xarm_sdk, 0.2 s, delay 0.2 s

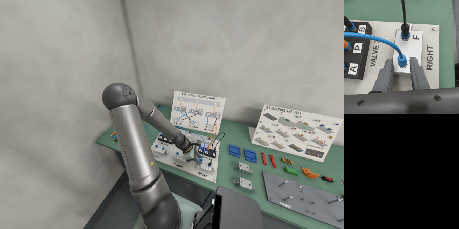R -40 -338 73, -64 -13 -76, -19 98 0, 24. Base. Head -67 39. Camera -33 71 730, 31 -71 -63, -92 -40 0
arm.set_servo_cartesian([-39.6, -337.9, 73.0, -179.7, -40.4, -169.1])
arm.set_gripper_position(189)
base.move(0.0, 0.0, 0.0)
head.move(-66.5, 39.0)

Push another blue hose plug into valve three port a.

arm.set_servo_cartesian([-18.5, -345.5, 95.5, -180.0, -38.3, -170.5])
